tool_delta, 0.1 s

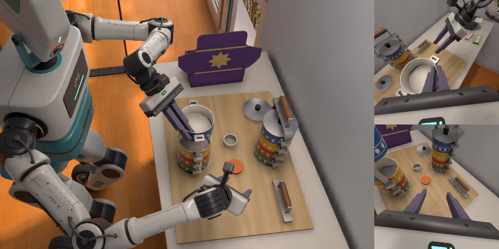R 171 1033 514, 39 75 54, 81 0 -58, 67. L 24 938 637, 56 71 -43, -60 0 -80, 8. Base. Camera 1176, 2 81 58, 100 -2 0

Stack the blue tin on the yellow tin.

R500500500 L498500502500500501492 B500500500
